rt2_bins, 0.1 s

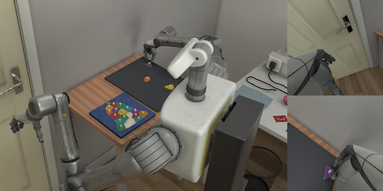R 635 -731 47, 0 0 -100, 98 -20 0, 9, tips 16 33 134, 17 69 136, 7 47 80, -11 43 71. L 635 225 224, 0 0 -100, -100 0 0, 104, tips 9 10 133, 25 -112 135, 6 -113 135, -11 -113 131. Base. Camera -297 971 1341, 38 -68 -63, -86 -51 3

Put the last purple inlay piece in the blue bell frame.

0 128 128 128 128 128 128 233 128 128 128 128 128 128 128 128 128 128 128 128 128 128 128 128 128 128 0 128 128 128 128 128 128 128 128 128 128 128 128 128 128 128
